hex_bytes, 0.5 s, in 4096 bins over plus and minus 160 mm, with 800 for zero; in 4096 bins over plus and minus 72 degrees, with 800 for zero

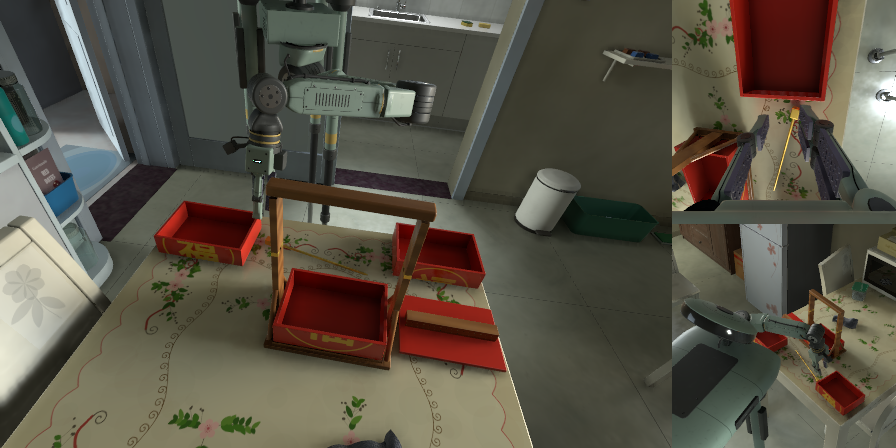R -128 472 616, -6 98 -20, 13 20 97, 38. Base. Camera 1346, 6 63 77, 100 -9 0

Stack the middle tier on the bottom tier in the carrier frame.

CAD9FE8577079567D8AEA800800800
